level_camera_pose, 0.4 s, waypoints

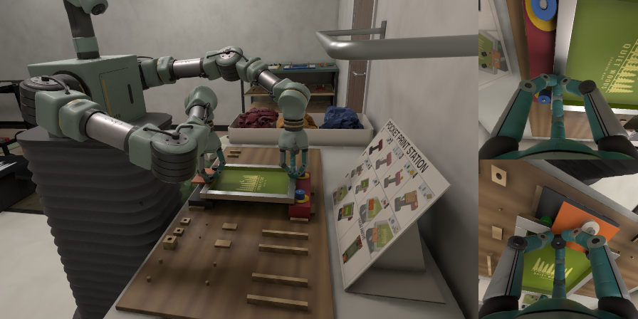R -119 417 866, 0 100 0, 31 0 95, 18, tips 0 -17 146, 16 5 146, -14 12 146. L 147 424 866, 0 100 0, -91 0 -40, 0, tips 0 4 146, 5 -5 146, -5 -5 146. Base. Camera 521, -2 39 92, 100 6 0
R470604467500600500531500595018t500500500i500500500m500500500 L537606466500600500409500460000t500500500i500500500m500500500 B500500500

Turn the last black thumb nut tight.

R470604466500600500482500598028t500494500i504503500m494502500 L537607467500600500409500460023t500480488i476515481m524515481
